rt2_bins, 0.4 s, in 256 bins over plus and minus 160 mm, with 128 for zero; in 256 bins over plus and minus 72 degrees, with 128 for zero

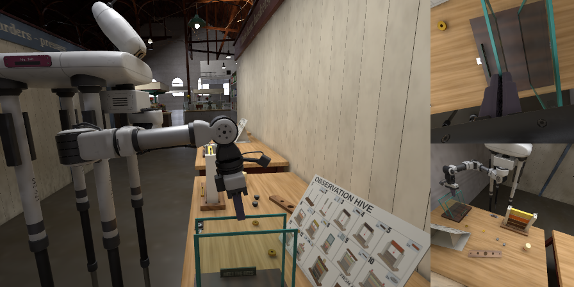R 563 -387 272, 18 0 -98, 1 -100 0, 4. Base. Camera 484 -910 560, 4 98 -19, 100 -4 -3

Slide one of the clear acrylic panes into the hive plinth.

0 128 128 136 127 128 128 252 128 128 128
